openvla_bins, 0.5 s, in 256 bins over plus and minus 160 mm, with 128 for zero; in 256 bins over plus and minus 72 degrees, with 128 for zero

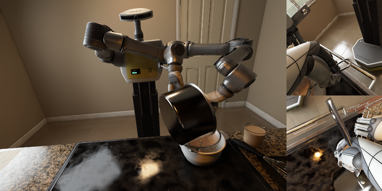R 94 42 608, -57 78 -27, 73 62 28, 0, tips 27 91 114, 24 100 114, 6 53 67, -14 49 74. L 296 102 670, 11 91 41, 90 8 -43, 5, tips 16 -38 134, 25 -60 135, 6 -57 135, -11 -64 131. Camera 474, -10 -92 -38

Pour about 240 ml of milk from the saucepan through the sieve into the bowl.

128 128 128 128 128 128 0 128 128 128 128 128 128 128 128 128 128 128 128 128 128 128 128 128 128 0 128 128 128 128 128 128 128 128 128 128 128 128
